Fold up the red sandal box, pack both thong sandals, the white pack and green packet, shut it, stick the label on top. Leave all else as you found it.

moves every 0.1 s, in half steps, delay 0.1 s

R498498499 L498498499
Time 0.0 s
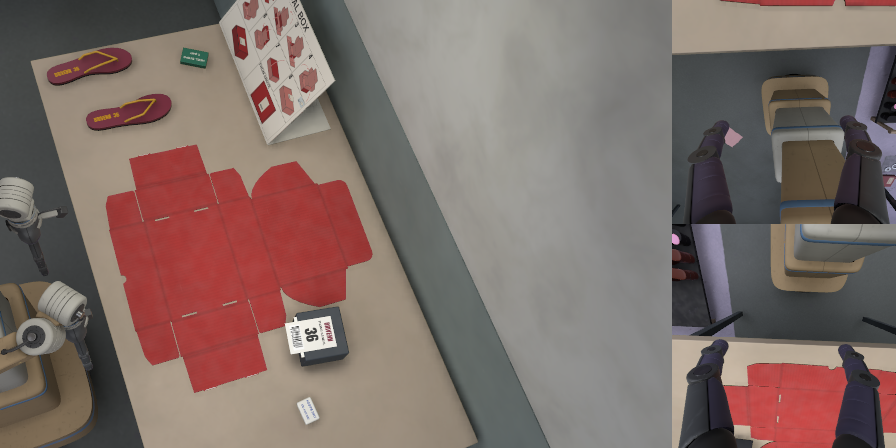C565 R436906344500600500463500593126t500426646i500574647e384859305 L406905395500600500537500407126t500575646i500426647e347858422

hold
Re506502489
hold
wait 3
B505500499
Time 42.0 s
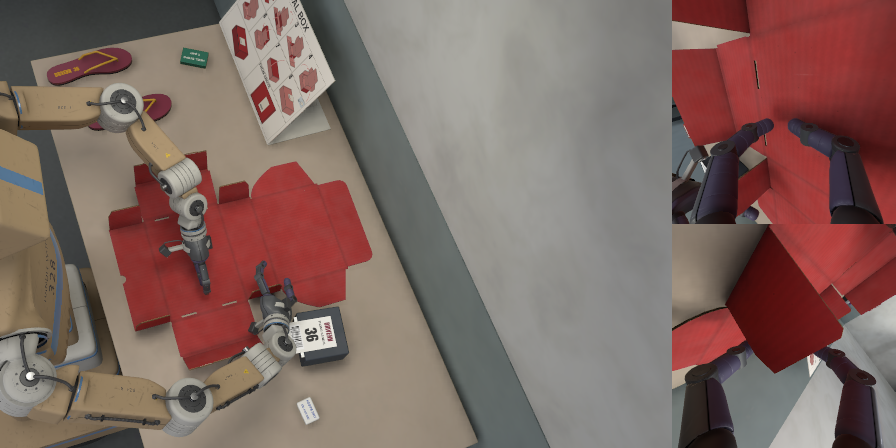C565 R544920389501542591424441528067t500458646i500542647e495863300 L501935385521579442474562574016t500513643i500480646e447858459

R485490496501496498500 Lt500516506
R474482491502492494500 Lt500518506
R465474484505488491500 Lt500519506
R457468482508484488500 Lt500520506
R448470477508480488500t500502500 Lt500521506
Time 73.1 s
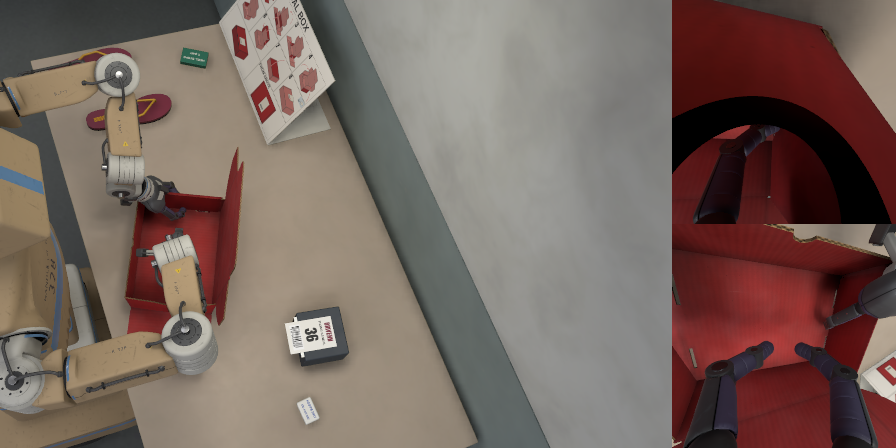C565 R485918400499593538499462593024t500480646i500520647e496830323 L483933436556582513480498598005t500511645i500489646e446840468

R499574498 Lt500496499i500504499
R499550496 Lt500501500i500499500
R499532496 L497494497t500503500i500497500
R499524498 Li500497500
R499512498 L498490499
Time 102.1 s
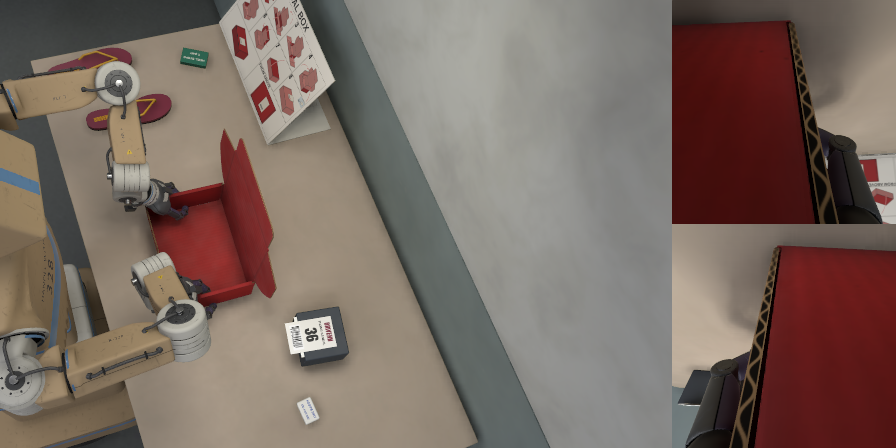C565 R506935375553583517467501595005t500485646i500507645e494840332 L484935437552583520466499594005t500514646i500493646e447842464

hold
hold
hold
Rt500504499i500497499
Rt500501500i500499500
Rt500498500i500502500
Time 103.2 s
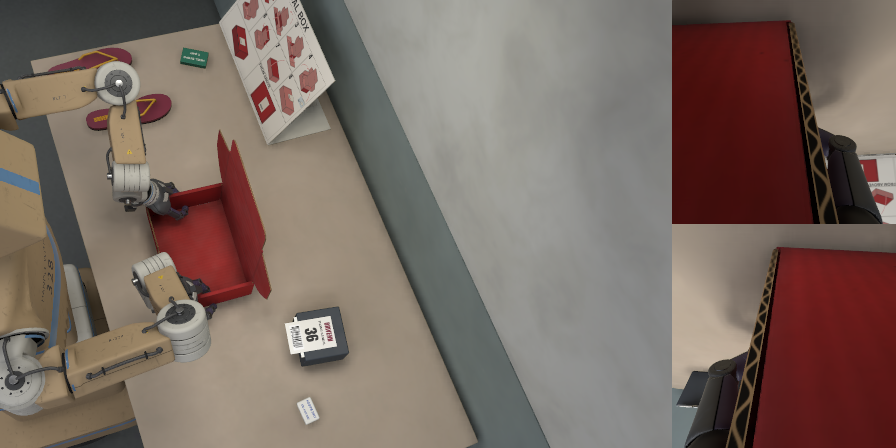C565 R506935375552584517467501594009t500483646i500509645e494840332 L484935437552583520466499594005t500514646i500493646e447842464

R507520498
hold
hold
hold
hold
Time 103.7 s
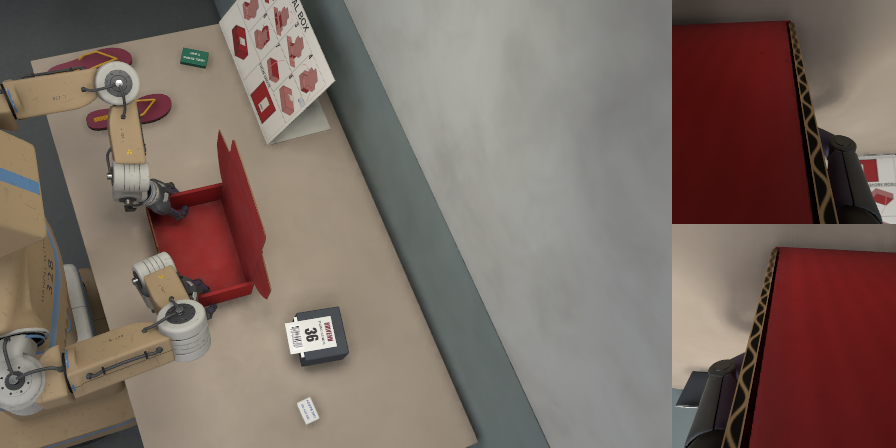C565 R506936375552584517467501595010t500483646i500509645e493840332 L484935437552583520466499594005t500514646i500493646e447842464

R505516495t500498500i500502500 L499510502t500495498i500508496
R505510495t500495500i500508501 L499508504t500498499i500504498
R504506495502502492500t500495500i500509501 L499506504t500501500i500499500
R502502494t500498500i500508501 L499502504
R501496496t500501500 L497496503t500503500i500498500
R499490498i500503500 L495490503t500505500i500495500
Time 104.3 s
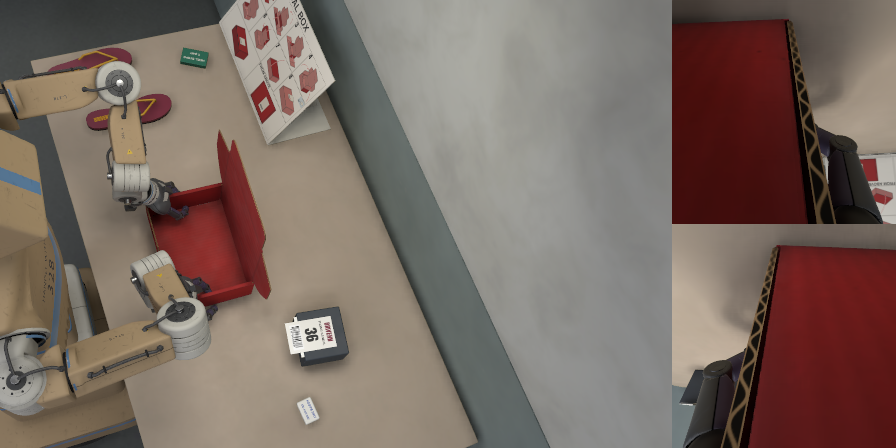C565 R506935375553583516469502595023t500478646i500517646e493840333 L484935438552583520466498594008t500515646i500491647e447841464

R495484496 L494484500t500505500i500488499
R493480496i500501500 L494480498501500496500i500488499
R495486496 L495486496t500501500i500493500
R498494499500500500500 Li500499500
R498498499
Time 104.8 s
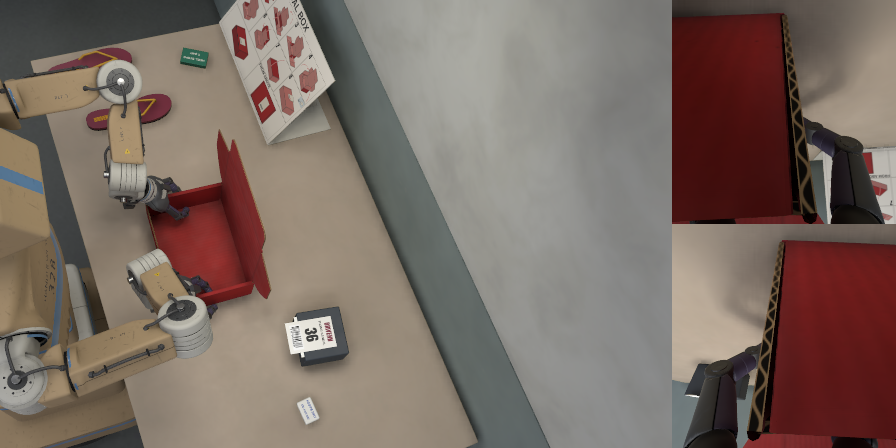C565 R506932375555582517468502595024t500479646i500520646e493838333 L484932438554582521466498594025t500521646i500478646e448840464

L498498499
hold
hold
R497500497
hold
R497500497
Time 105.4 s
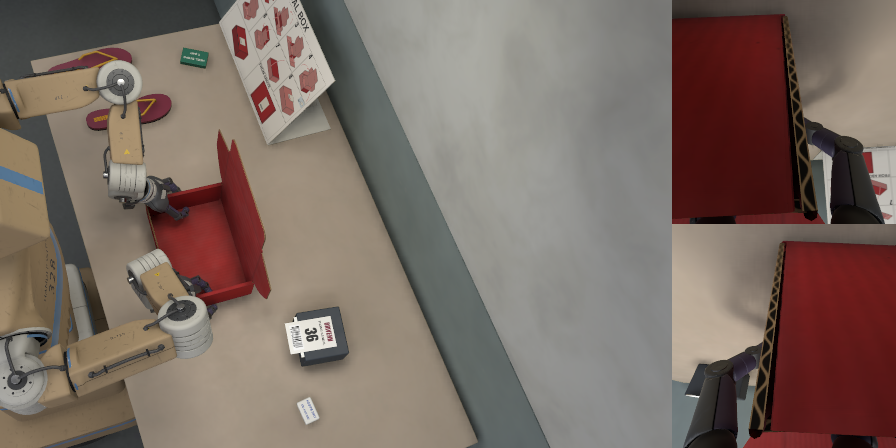C565 R506932374555582517468502595024t500479646i500520646e493838333 L484932438554582521466498594024t500521646i500479646e448840463

hold
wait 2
R492456498498500506500t500496500i500504500 L490458497496500507500t500504500i500497500
R487416494498498514500e506424471 L484416498494500513500e487418517
R488406484498498516500e500402461 L480406505494502515500e475396522
R493418473496500515500e497412451 L477418514494502515500e465416538
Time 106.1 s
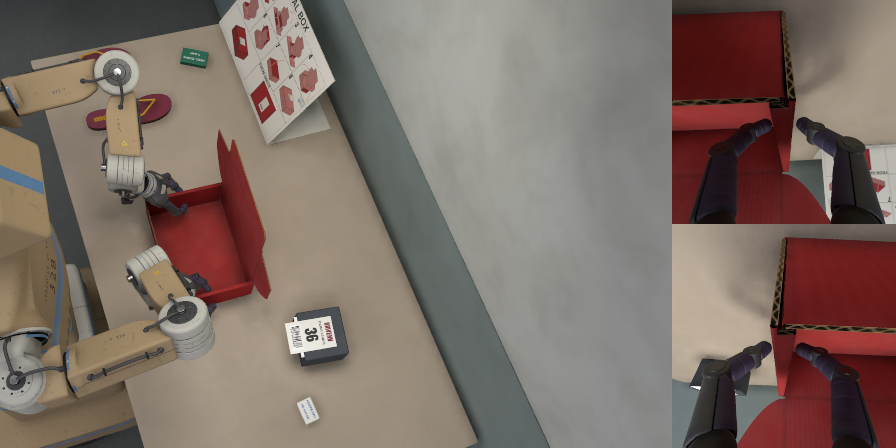C565 R504924374551585517468501595029t500476646i500522646e494830330 L482923438550584519466499594029t500524646i500478646e446831465

R504432455496500515500e503436428 L473432536494500515500i500499500e450440561
R513448439496500515500e507458407 L470448556494500515500e439462577
R520462420494500515500e507474392 L468462572494500515500e427478586
R524472411494500515500e502486387 L464472584496500515500e419488583
R526476407494500515500e497500383 L461476587496500515500e417494577
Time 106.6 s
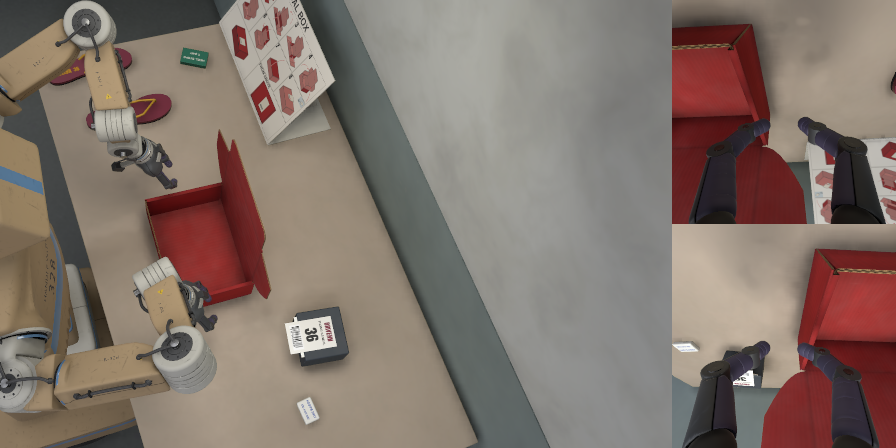C565 R506908360538591514467500594032t500475646i500524646e494814310 L475908449539591514467500594031t500525646i500476646e432816482

R525476409494500515500 L462476585496500515500
R526476407494500515500 L463476587496498515500
R526478414494500513500 L466476584496498513500
R514486448 L478484550498500508500
R503494482
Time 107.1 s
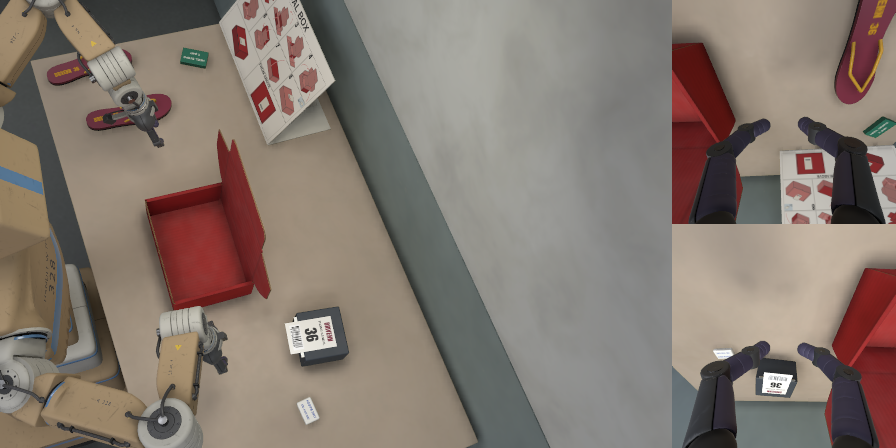C565 R513902336525596510467499594032t500475646i500524646e490814280 L465902473526596509467500594032t500525646i500476646e409816499

hold
R498498499499500502500
R498498499 L498498499
hold
E502499
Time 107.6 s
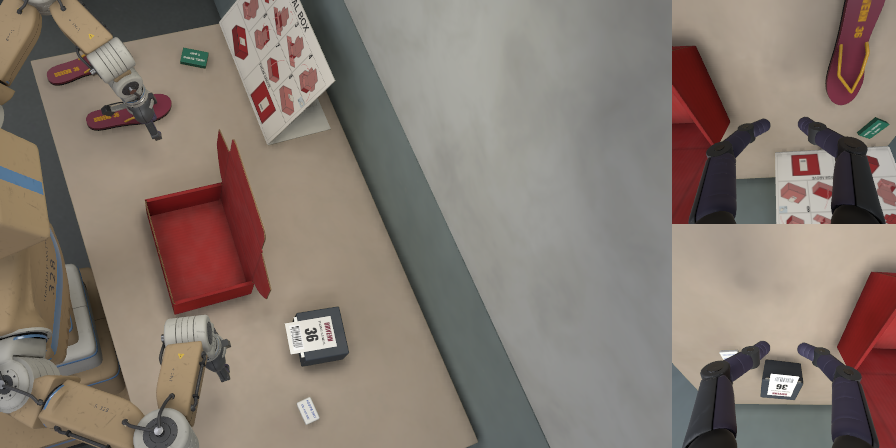C565 R514901333524597509466500594032t500475646i500524646e490815278 L464901475525597509467500594032t500525646i500476646e407816500

E518494
E547485
E581474
E608466
E618462
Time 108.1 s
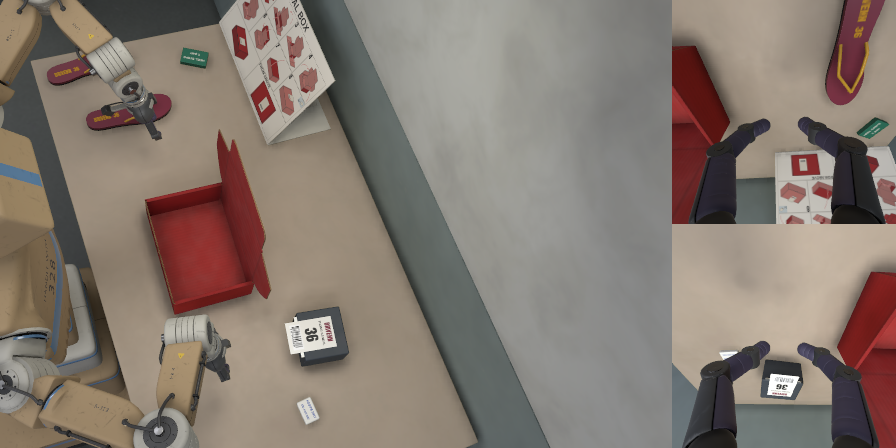C565 R514901333524597509467500594032t500475646i500524646e490815278 L464901475525596509467500594032t500525646i500476646e407816500

E612465
E588472
E553483
hold
hold
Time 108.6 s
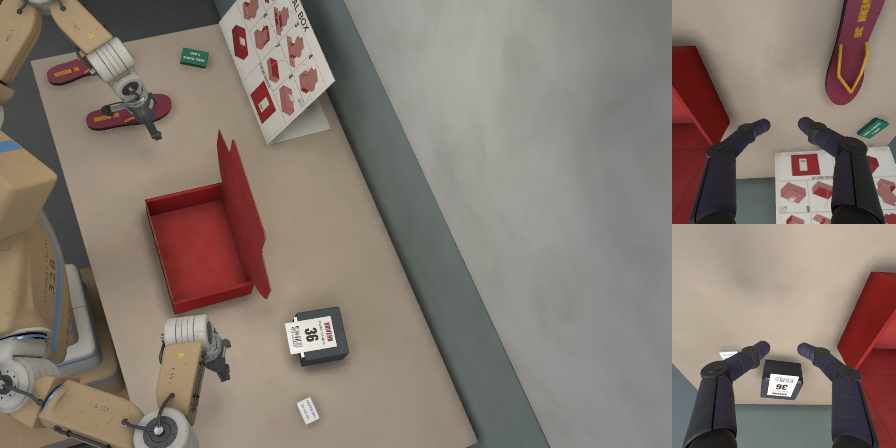C565 R514901334524597509467500594032t500475646i500524646e490815278 L464901475525596509467500594032t500525646i500476646e407816500

hold
hold
hold
hold
L466504536502498499500t500495500i500505500
L435508573501496497500
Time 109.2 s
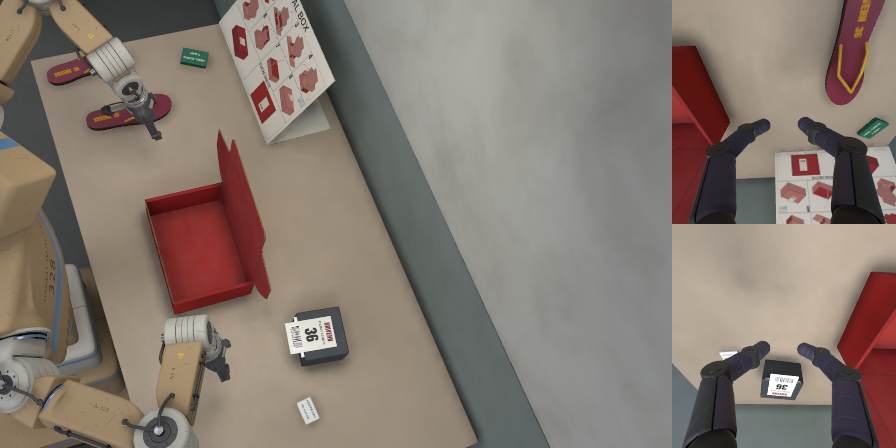C565 R514902333524597509467500594032t500475646i500524646e490815278 L464901476525596509467500594031t500524646i500476646e407816500

L419512588501494494500t500499500i500501500e387542539
L421512584502494496500t500495499i500508498e387542528
L423512583503494498500t500499500i500501500
L424510582503496498500t500495499i500506499
L422512586503494498500t500501501i500498501
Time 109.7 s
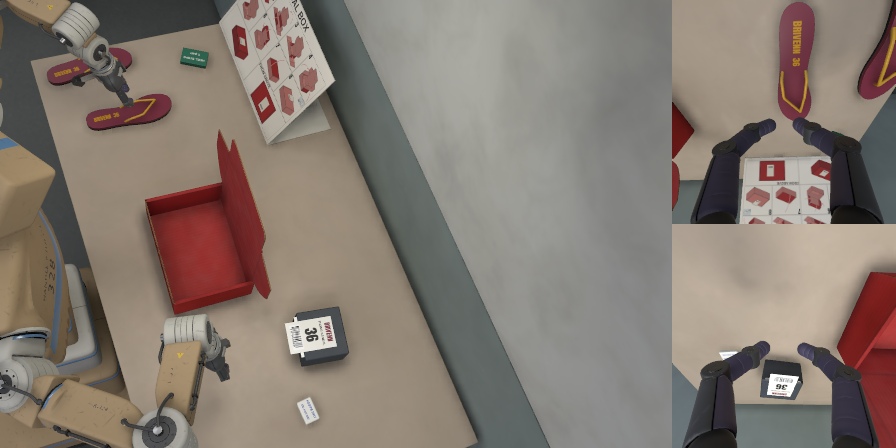C565 R514901334524597509467500594032t500475646i500524646e490815278 L443905499528595511462500593019t500519646i500483646e378828508

L424512585502494496500
Re502502503 L422512586502494496500e417554478
L423510583503494498500t500501500e429528474
L421510584504494500500e439506475
L425510584503494498500e450492478
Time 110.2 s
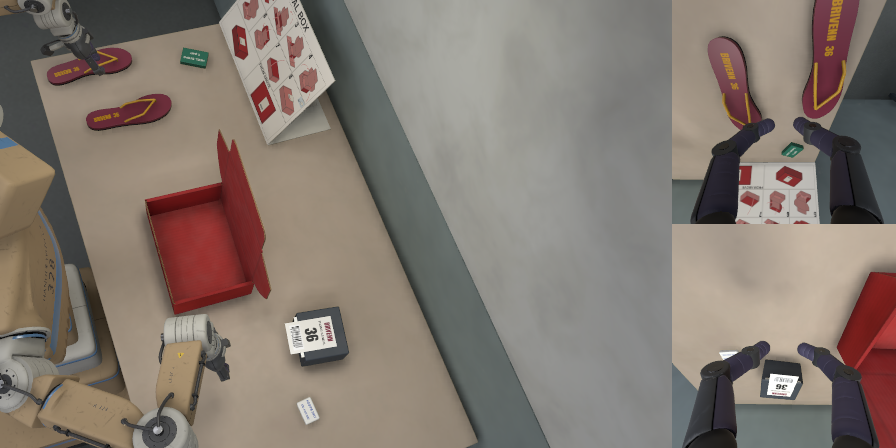C565 R514901334524597509467500594032t500475646i500524646e490815278 L422909523531594513458501591021t500519646i500481646e352845503

L424510585505494497500e455482479
L428508580505494497500e469484485
L454502551
hold
hold
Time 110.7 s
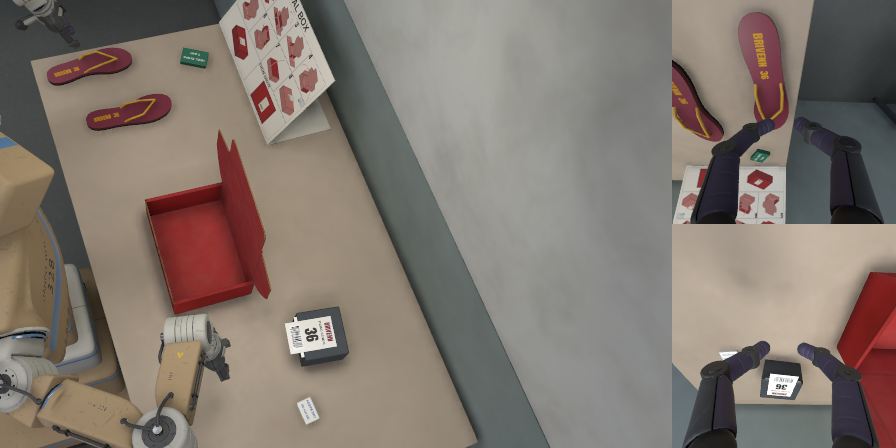C565 R514901334524597509467500594032t500475646i500524646e490815278 L406912541532593516454501589021t500520646i500481646e341842498

hold
hold
hold
hold
L502496499
hold
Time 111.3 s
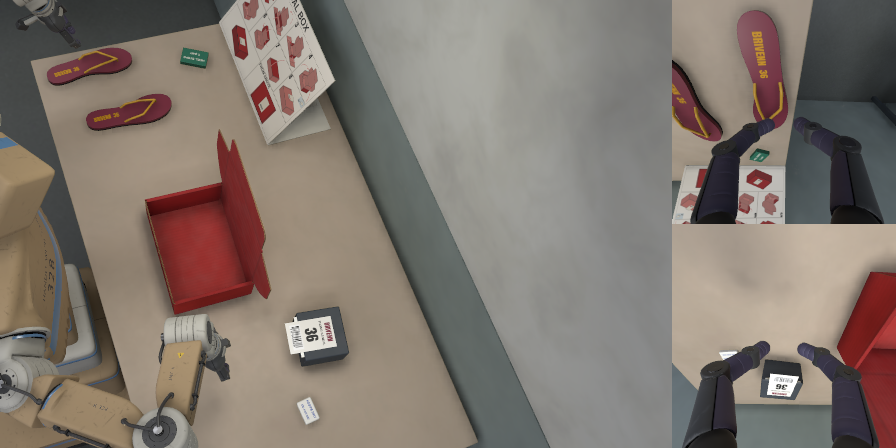C565 R514901334524597509467500594032t500475646i500524646e490815278 L406912541532593517454500589021t500520646i500481646e341842498

L501496497
hold
hold
L512532504
L524568508
L524576508
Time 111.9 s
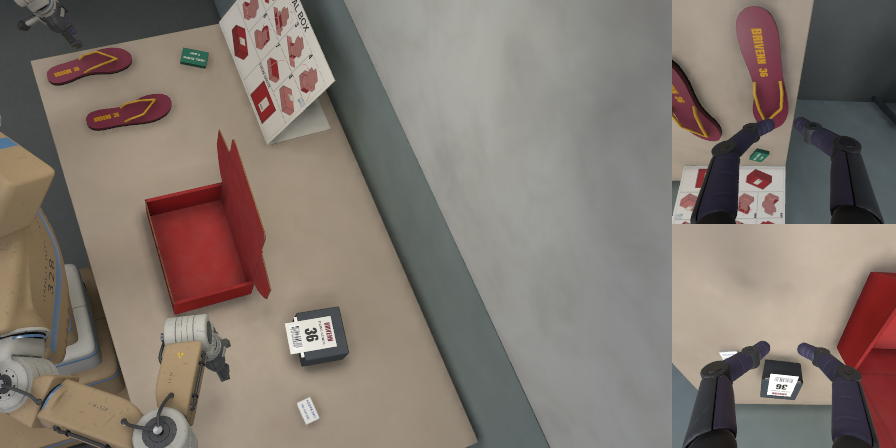C565 R514901334524597509467500594032t500475646i500524646e490815278 L408915542532593516454500589021t500520646i500481646e343842499

L517566504
L507550500
L502538499
L496518498
L498504497
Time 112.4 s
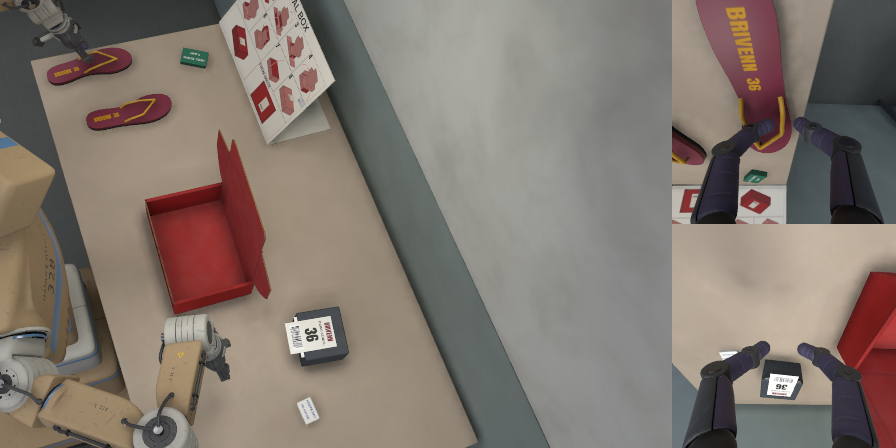C565 R514901334524597509467500594032t500475646i500524646e490815278 L412932543532593516454500589021t500520646i500481646e349842503

hold
Lt500495500i500505500
hold
Lt500495500i500505500
Lt500495500i500505500
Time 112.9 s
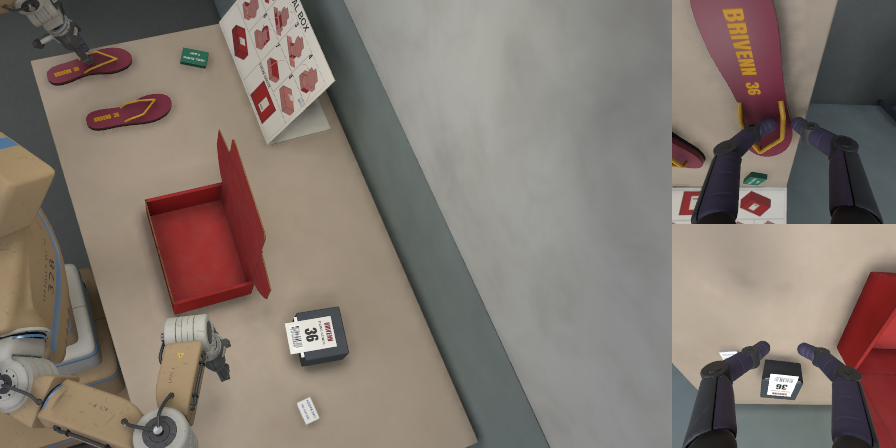C565 R514901334524597509467500594032t500475646i500524646e490815278 L412933543532593517454500589015t500516646i500484647e349842503

Lt500495500i500505500
Lt500495500i500505500
Lt500495500i500505500
Lt500499500i500505500
Lt500500499i500503499
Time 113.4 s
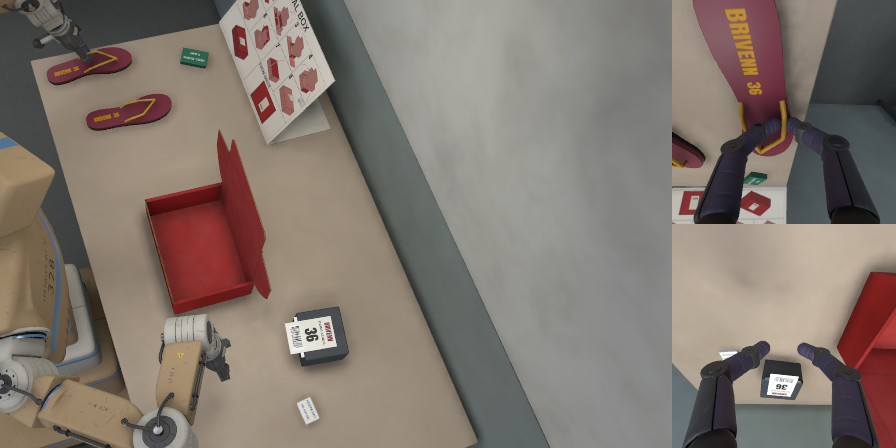C565 R514901334524597509467500594032t500475646i500524646e490815278 L412932543532593517454500589003t500510647i500490647e349842503

L499498498t500488494i500516492
Lt500477488i500529483
Lt500470482i500538473
Lt500477487i500531481
Lt500484492i500523488
Lt500487494i500518491
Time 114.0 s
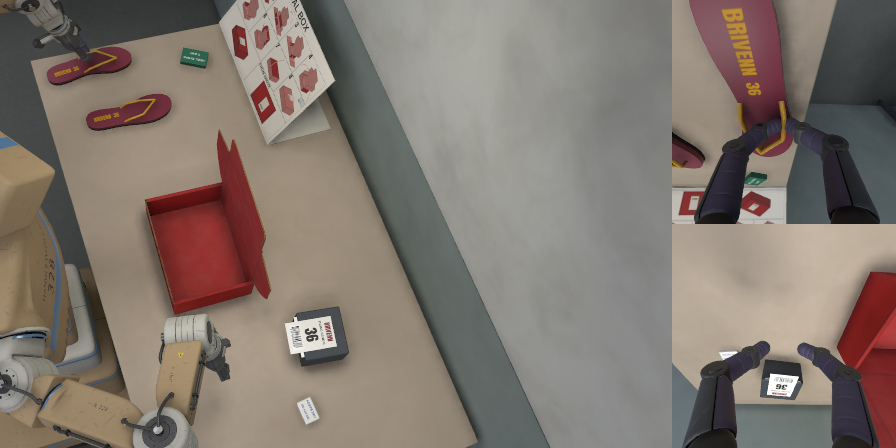C565 R514901334524597509467500594032t500475646i500524646e490815278 L412933543532593516454500589000t500508646i500492646e349842503

hold
hold
hold
L498462497
L495428496
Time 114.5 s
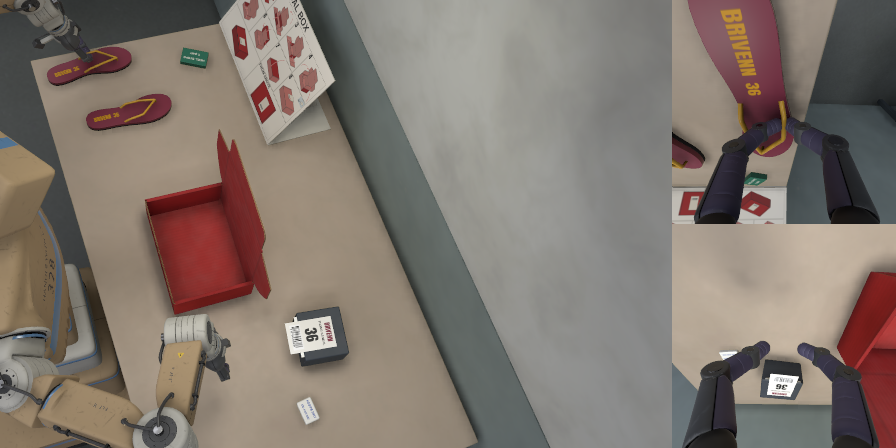C565 R514901334524597509467500594032t500475646i500524646e490815278 L412932543532593516454500589000t500508646i500491646e349842503

L494414494t500485493i500521490e483500492
L494414494t500482491i500524487e488502493
L492416495t500480489i500528483
L494420494t500478487i500532480
L497448495t500475485i500535477
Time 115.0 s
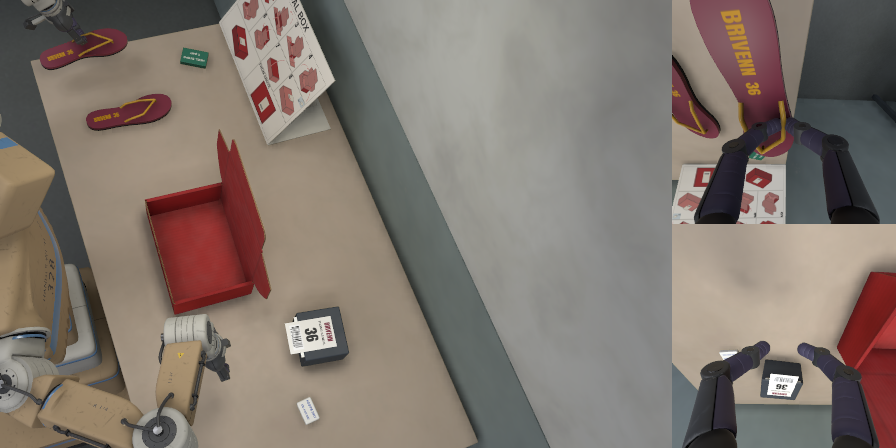C565 R514901334524597509467500594032t500475646i500524646e490815278 L410910543532593517454500589000t500508646i500491646e345842500

Lt500473483i500538473
hold
hold
L545494471500518500500e523488514
L592492443500536500500
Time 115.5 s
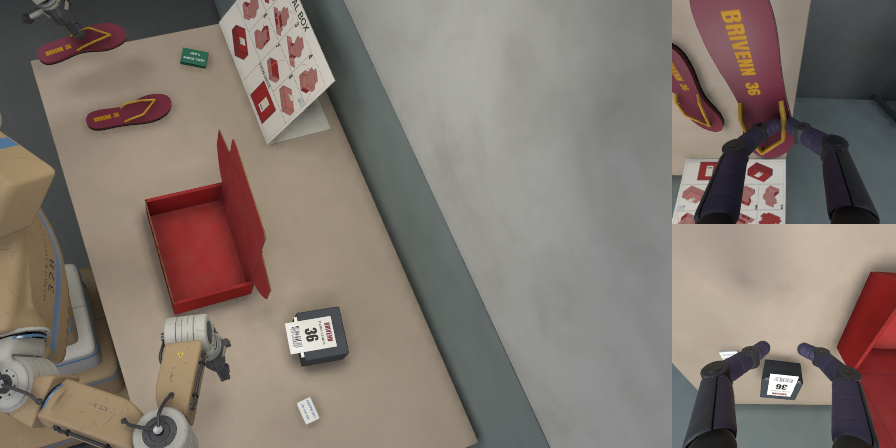C565 R514901334524597509467500594032t500475646i500524646e490815278 L411906542532593516455500590000t500507646i500492646e345841500

L609492432500540500500
L611492433499540498500
L605492435499540498500
L603492431500542500500
L597492426500544500500
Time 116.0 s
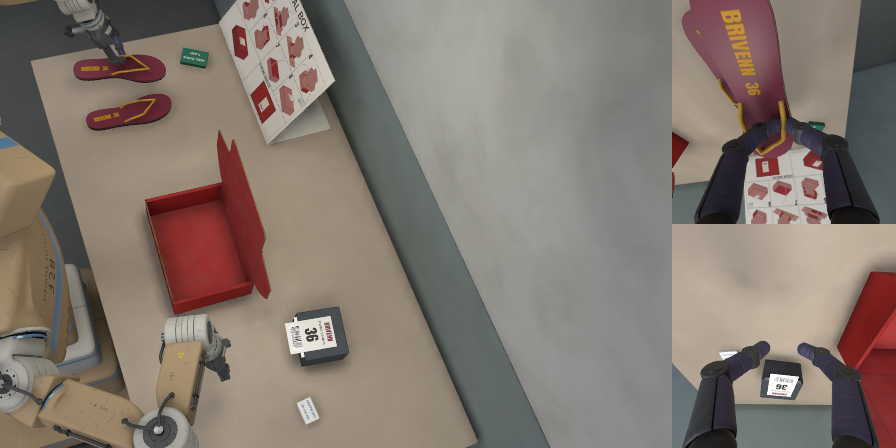C565 R514901334524597509467500594032t500475646i500524646e490815278 L441906524536593503492500600000t500507646i500492646e363839507

L588492419499544498500
Re501502502 L575494409501546497500e575492502
L563494398502548499500
L549494388500550500500
L539496380498550501500
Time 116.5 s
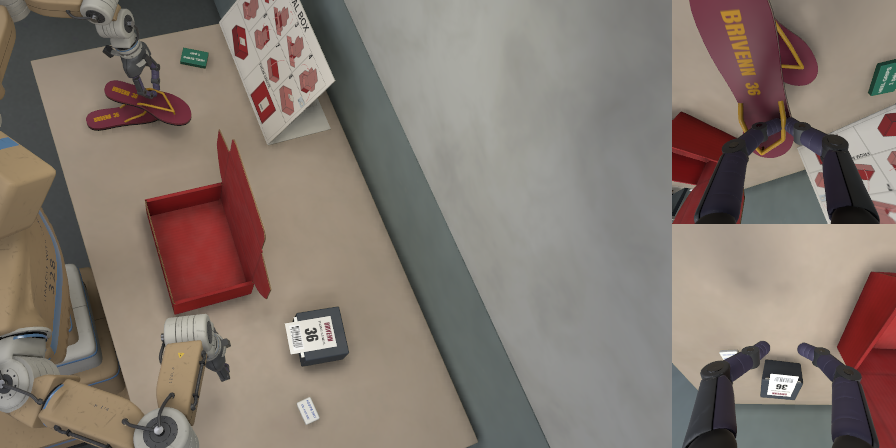C565 R514901334524597509467500594032t500475646i500524646e490815278 L463905500534593488535499594000t500507646i500492646e384837509

L532496377499550498500
L529496379499548498500
L529496375500546500500e581490479
L527496376500544500500e584486472
L524494375500542500500e586486464
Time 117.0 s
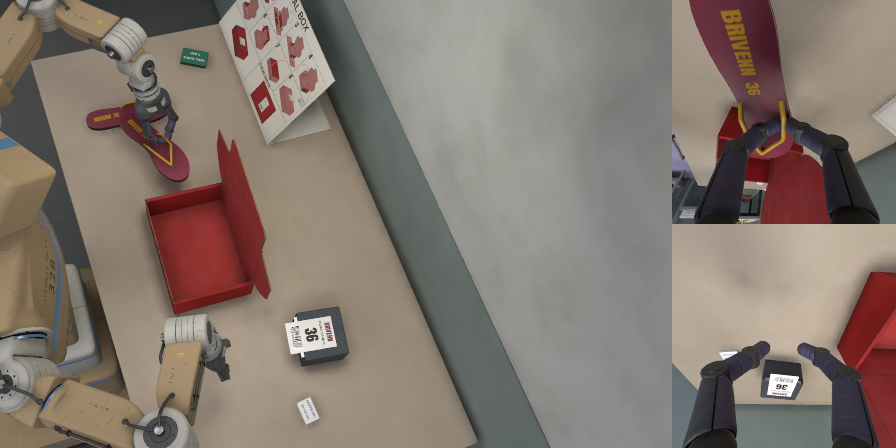C565 R514901334524597509467500594032t500475646i500524646e490815278 L472905462524594474576499565000t500507646i500492646e408836504

L523494373498540501500
L526496381497536499500
L530496383499532498500
L532498391500524500500
L535500399500518500500
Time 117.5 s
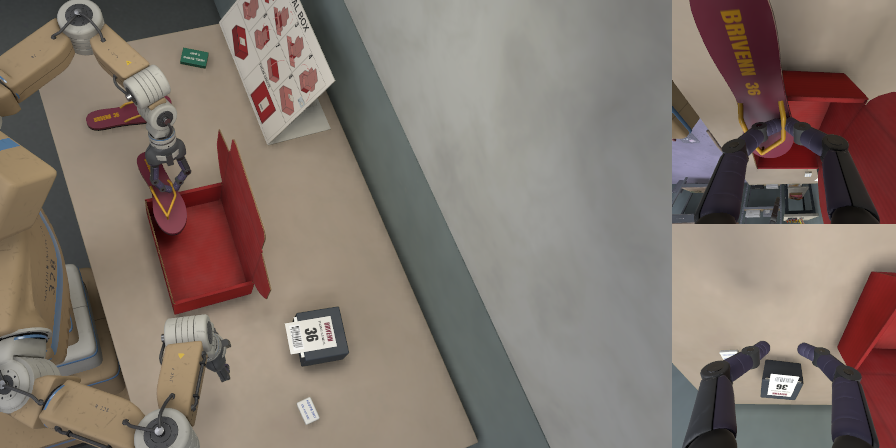C565 R514902333524597509467500594032t500475646i500524646e490815278 L479905433515594468592499540000t500507646i500492646e427834492

L541502405499510498500
L544502412499504498500
L545502419
L543502422
L526500452
